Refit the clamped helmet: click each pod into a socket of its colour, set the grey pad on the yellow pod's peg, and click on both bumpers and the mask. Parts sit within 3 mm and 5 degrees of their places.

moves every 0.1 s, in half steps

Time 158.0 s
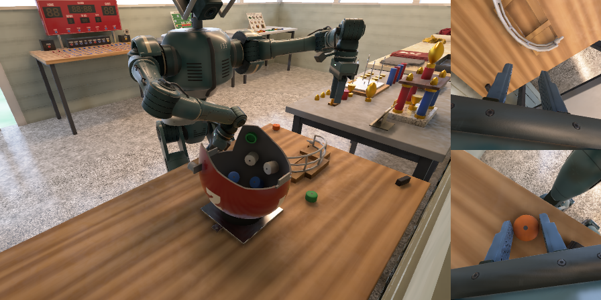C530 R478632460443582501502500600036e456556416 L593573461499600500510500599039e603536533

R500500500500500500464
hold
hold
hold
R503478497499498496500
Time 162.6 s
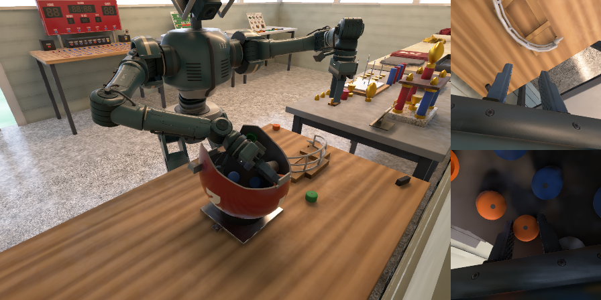C530 R536605387574551456498567575034e423559411 L593573461500600500510500599039e603536533

R507502501
R500502503
R499502501
hold
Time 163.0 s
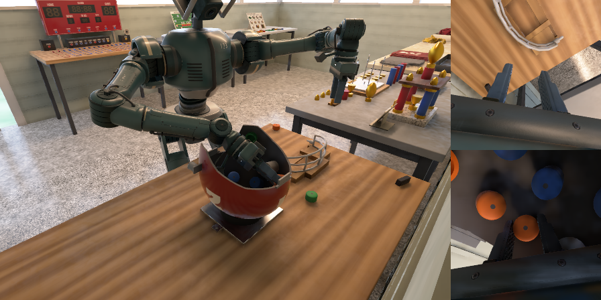C530 R536605387574551456498567575034e422560411 L593573461499600500510500599039e603536533

hold
R501500501500498500510
R501500499500500500506
R501498496
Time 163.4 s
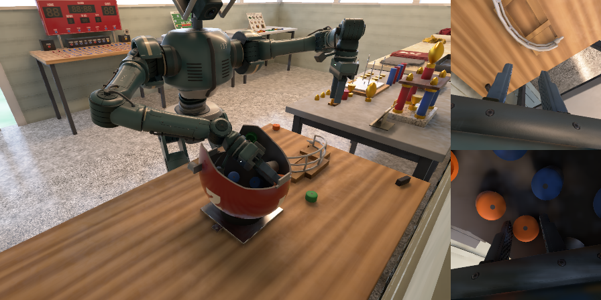C530 R536605387574551456498567575040e422560411 L593573461500600500510500599039e603536533

hold
hold
R500500500
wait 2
R482498502 L488514516506512503514
R465494502501502501500 L475530534514524505500
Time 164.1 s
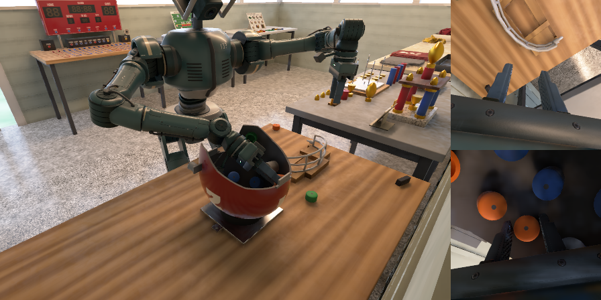C530 R535604387574551456498567575040e420560411 L592575462499600502514499599040e603536534

R456484497504506507500 L460550556523540511500e503512514
R453470488510512515500 L448564574530552515500
R444446477516518524500e484416496 L443570584534558516500
R434426464519522527500e484404502 L445570586533560518500
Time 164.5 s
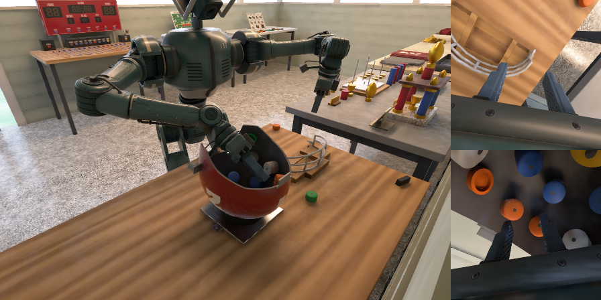C530 R524597384564561454498561579040e415549411 L582587477494597524549482585053e604540536

R427418457519520527500 L443570587533562521500
R421420452520518525500 L445570591533562521500
R413428452520518522500 L451566591533560521500
R403438454520516519500 L454564594531560522500
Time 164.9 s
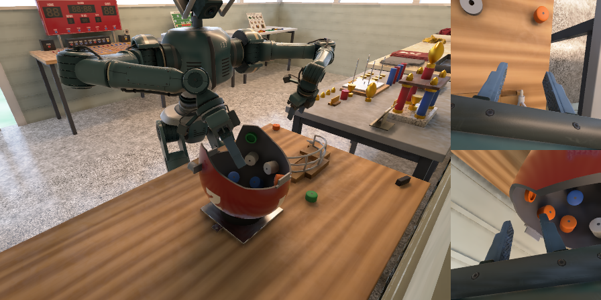C530 R506580374545578456500549587040e408534413 L570603497497586551585476547053e604546537

R397456459522512518500 L456564591531560522500e500524486
R392470462523512519500 L459564591533562523500e500510472
R383484468523510519500 L468562588532562525500e495514462
R375492474523510519500e458492518 L476560582530558524500e494528463
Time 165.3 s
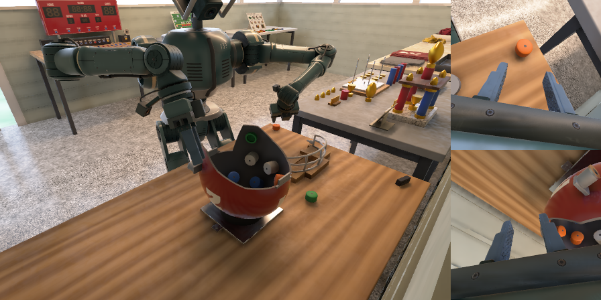C530 R486572366532588466502536593040e399531416 L562615515509574567599485503053e604551531

R372502477524508521500e462496516 L487546562524544518500e494534472
R372506480524508521500e466500515 L496532538516530512500e498524484
R371508481523508519500 L500516517507514507500
R371508484523508519500 L499504504
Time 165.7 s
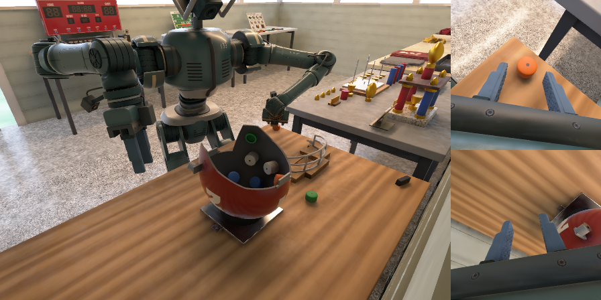C530 R454573361515597483504517599040e391531420 L560624527521564574596500472053e603556527

R374510487523508519500
R384510488520506517500
R409508490514506514500
R438506495510504510500
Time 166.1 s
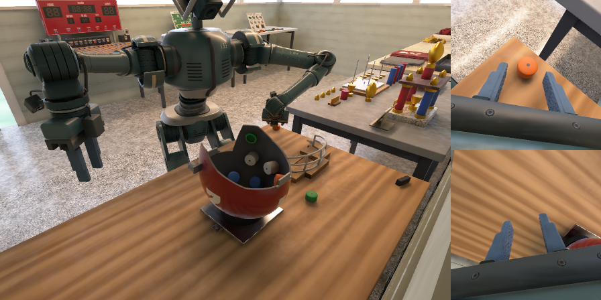C530 R429575358503600497508502600040e387533422 L560624527521564574596500472053e603556527

R469502498506502506500
hold
hold
hold
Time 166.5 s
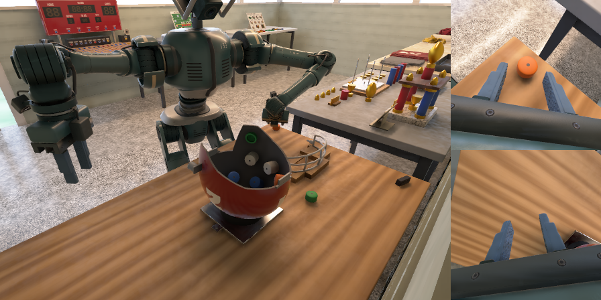C530 R425575358500600500509500600040e387533422 L560624527521564574596500472053e603556527

hold
hold
L507510510500502500500
L513520521
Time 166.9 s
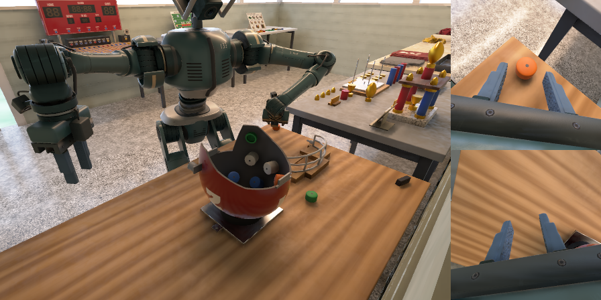C530 R425575358500600500509500600040e387533422 L561625529522564574596500472053e603557528

L513528527
L510530527
L509526522
L506520517
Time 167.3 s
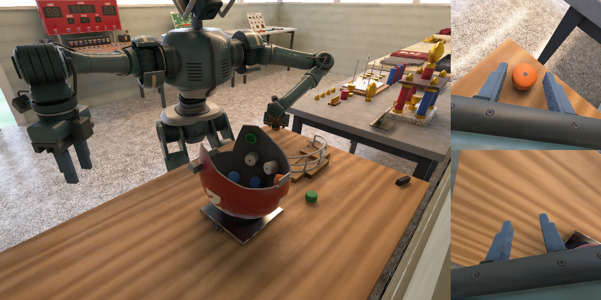C530 R425575358500600500509500600040e387533422 L563631534522564574596500472053e603559533

L503510508
hold
L500500500
hold
L500500500499500499460
L500500500500500500460
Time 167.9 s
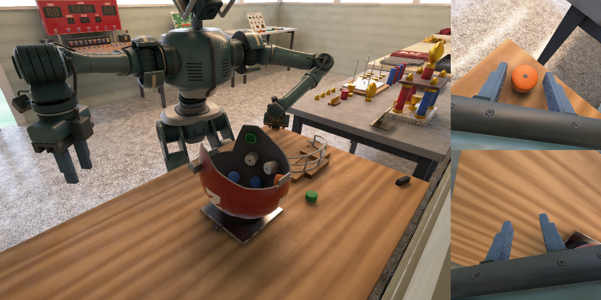C530 R425575358500600500509500600040e387533422 L563632535522564573596500472053e603559534

L500500500500500500460
L500500500500500500460
L500500500500500500465
hold
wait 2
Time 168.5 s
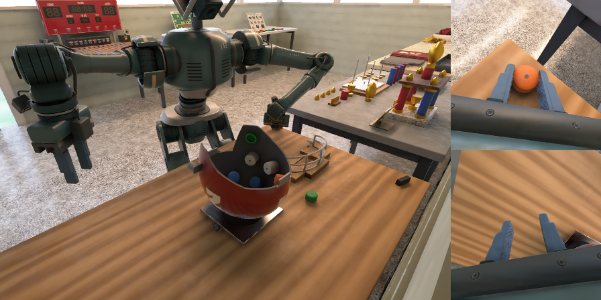C530 R425575358500600500509500600040e387533422 L563632535522564573596500472034e603559534

L497480494497500500500
L494456483493498499500
L489436456483496497500
L483428428473496496500
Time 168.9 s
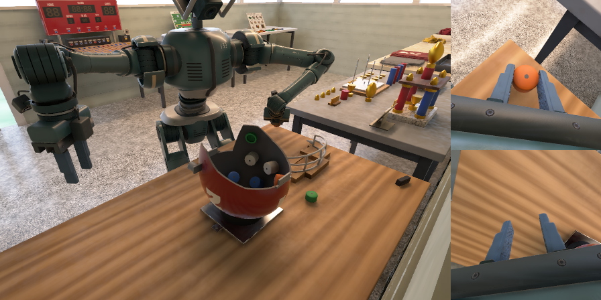C530 R425575358500600500509500600040e387533422 L562624530521569569596497473033e604555535

L477428408470496496500
Re500500500 L476432399472494498500e493450446
L474434394472494498500e488430435
L473438396472496498500e483438439
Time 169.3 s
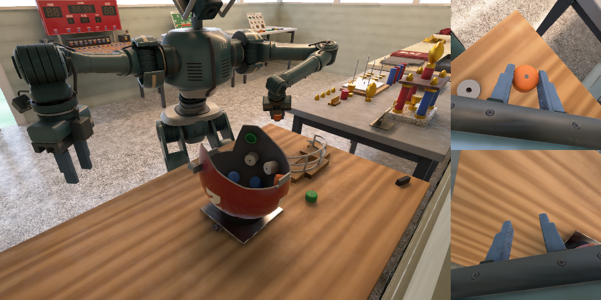C530 R425575358500600500509500600040e387532422 L557609509521582553597489478033e603543524

L473440393472496498500e479452444
L471440392473496499500e476460444
L471440392473496499500e472460445
L471444392474496498500e469462445
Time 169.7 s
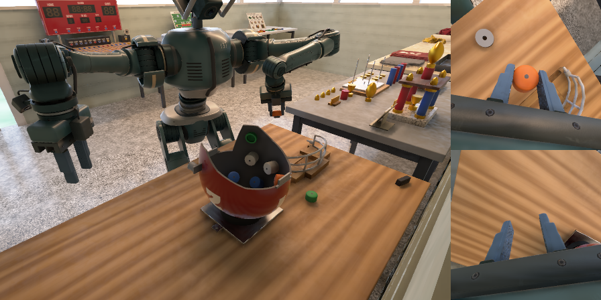C530 R425575358500600500509500600040e387533422 L551595485521591535597483484034e597533512

L471444392474496498500e465464447
L471446392472496498500
L470448390472496498500
L467450390474496498500
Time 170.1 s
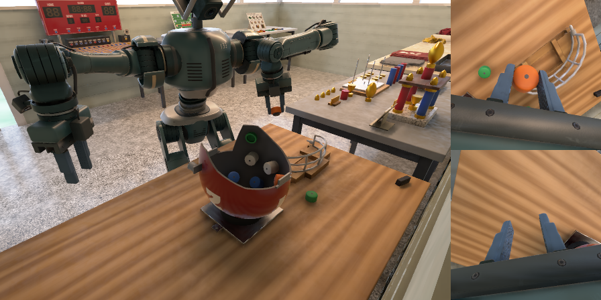C530 R425575358500600500509500600040e387533422 L545585463522596519597479491034e589526500

L467454387473496496500
L467456385472496498500
L465462383472496498500e444478451
L464472385470494496500e440480453
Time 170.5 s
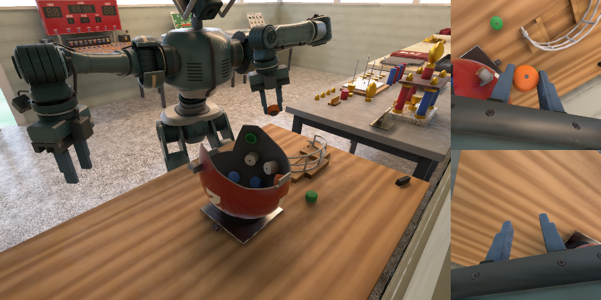C530 R425575358500600500509500600040e387533422 L537574438523597501597477498034e577521488

L463484386472494495500
L463498389474496495500
L464522396476498493500
L464542402476500493500
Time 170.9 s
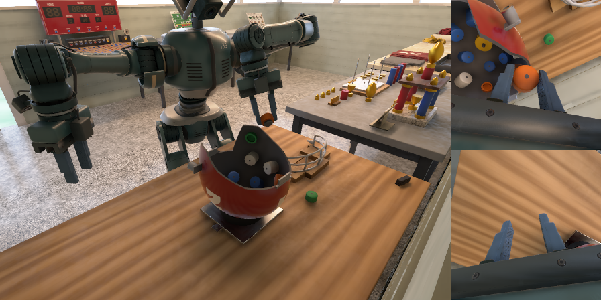C530 R425575358500600500509500600040e387533422 L528573411528594481596473508034e563521477

L465562410476502493500e445548456
L465576416479502493500
L470582424480506495500
L478580434480510495500
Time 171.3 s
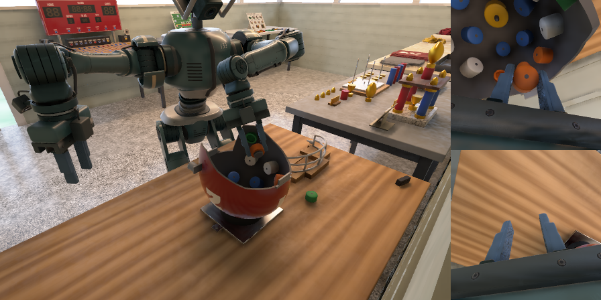C530 R425575358500600500509500600040e387533422 L520588392531589466595470510034e550532469

L483582437479514496500
L489580437479520496500
L495564445480522498500
L499544458484520499500
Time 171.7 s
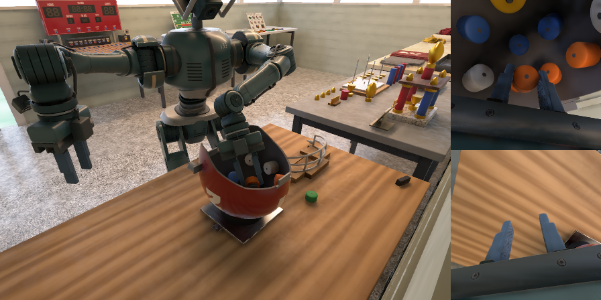C530 R425575358500600500509500600040e387533422 L517603379528582449595469502034e545542466

L501522479490512499500
L500508494
hold
L501502501
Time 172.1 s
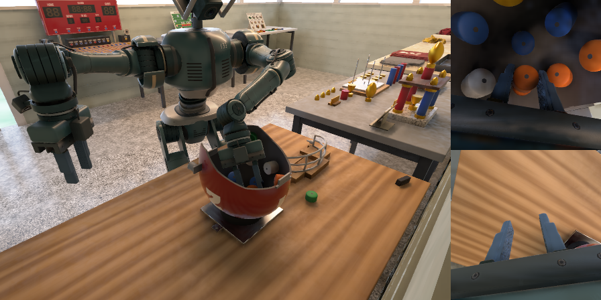C530 R425575358500600500509500600040e387533422 L516606376525579444595469499034e545544466

L503502500
L503502491
L503502483
L501502484
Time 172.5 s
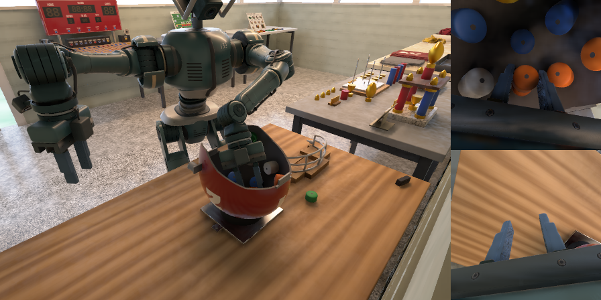C530 R425575358500600500509500600040e387533422 L517606374525579445595469499034e544545465

L501500487
L500500489
L501502487
L500502486
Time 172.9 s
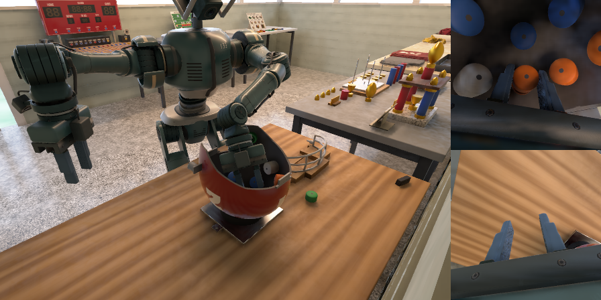C530 R425575358500600500509500600040e387533422 L517607371525579445595469499034e541547465

L501502484
L501504479
L502504480
L502506472
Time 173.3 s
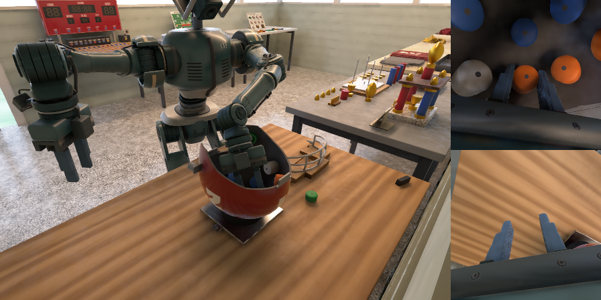C530 R425574358500600500508500600040e387533422 L517606370525580446595469499033e537548464

L504506467
hold
hold
hold
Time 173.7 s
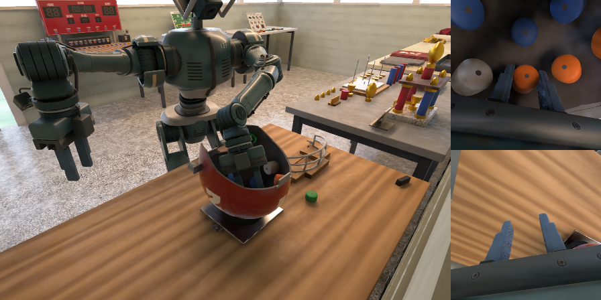C530 R426574359500600499508501600040e387533422 L517606370526581447595469499034e535549464

L504506476
L504504484
L501504493
L501502501
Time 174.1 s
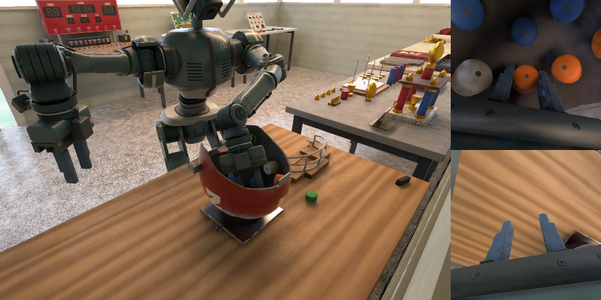C530 R425575358500600500509500600040e387533422 L517606370526580446595469499034e538548464

L500502503
L500502503499502501500
hold
hold
L500502500500500500510
